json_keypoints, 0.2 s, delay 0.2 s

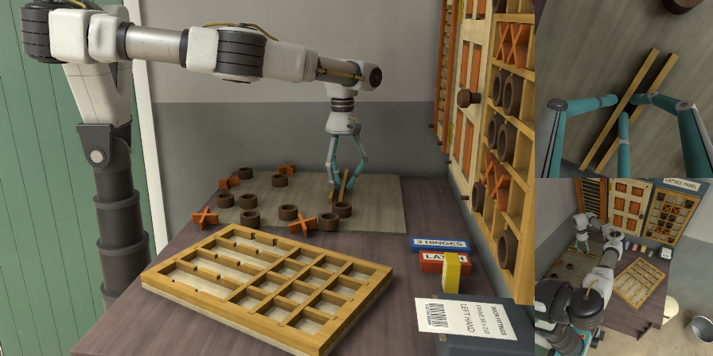R 608 83 26, 0 0 -100, -100 8 0, 21, tips 0 -17 199, 14 8 199, -15 8 200. Base. Camera 600 -1120 458, -15 93 -32, 99 14 -4
{"arm": {"points": [607.3, 83.3, 145.5, 628.1, 81.4, 25.6, 587.0, 84.6, 25.5], "thumb": [0.0, -17.3, 199.3], "index": [14.3, 8.3, 199.4], "middle": [-15.2, 8.2, 199.5]}, "base": [0.0, 0.0, 0.000]}

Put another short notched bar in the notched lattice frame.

{"arm": {"points": [607.2, 82.8, 145.3, 623.2, 81.2, 25.4, 591.9, 83.6, 25.3], "thumb": [0.0, -12.3, 199.3], "index": [10.3, 6.3, 199.4], "middle": [-10.2, 6.2, 199.5]}, "base": [0.1, 0.0, 0.000]}
